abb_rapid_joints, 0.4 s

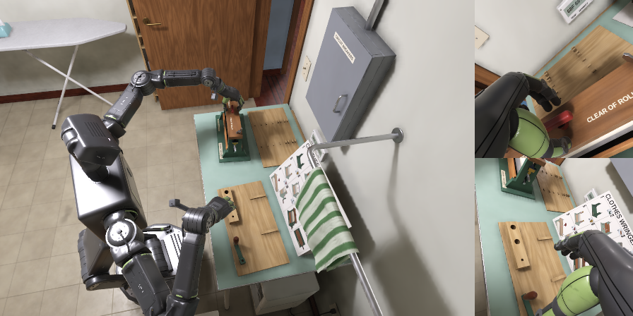R joints 93 82 -55 130 -76 82 -162, 341 -258 292, 1 0 -100, 82 57 1, 96, tips 15 -12 123, 21 106 124, 4 106 125, -13 107 122, -28 104 102. L joints 107 44 -101 70 95 -57 8, 647 271 229, 3 2 -100, -95 32 -3, 45, tips 15 -17 125, 24 -77 126, 6 -76 125, -10 -41 62, -22 -39 56. Torso joints 448. Base. Camera 216 -642 1212, 27 52 -81, 91 -42 3
T_ROB_R: MoveAbsJ [93.3,81.6,-55.3,130.2,-75.6,82.3,-161.7], vmax, fine, tool0;
T_ROB_R: g_MoveTo 96.0;
T_ROB_R: Set_thumb [14.9,-12.1,123.1];
T_ROB_R: Set_index [21.1,105.7,124.2];
T_ROB_R: Set_middle [4.0,106.3,125.3];
T_ROB_R: Set_ring [-12.5,106.7,121.6];
T_ROB_R: Set_little [-28.1,104.4,102.2];
T_ROB_L: MoveAbsJ [106.8,43.6,-101.2,69.9,94.6,-56.6,8.2], vmax, fine, tool0;
T_ROB_L: g_MoveTo 45.1;
T_ROB_L: Set_thumb [14.9,-16.5,124.6];
T_ROB_L: Set_index [23.7,-76.9,125.6];
T_ROB_L: Set_middle [5.9,-76.3,125.4];
T_ROB_L: Set_ring [-10.0,-40.6,62.5];
T_ROB_L: Set_little [-21.7,-39.4,55.8];
Set_torso [447.8];
Set_base [0.0,0.0,0.0];

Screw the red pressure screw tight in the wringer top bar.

T_ROB_L: MoveAbsJ [106.6,43.1,-100.9,68.5,95.0,-56.8,7.2], vmax, fine, tool0;
T_ROB_L: g_MoveTo 44.8;
T_ROB_L: Set_thumb [15.0,-16.7,124.5];
T_ROB_L: Set_index [23.5,-77.5,125.3];
T_ROB_L: Set_middle [5.9,-76.5,125.4];
T_ROB_L: Set_ring [-10.0,-40.8,65.8];
T_ROB_L: Set_little [-21.5,-38.9,59.1];
Set_base [0.0,0.1,0.0];
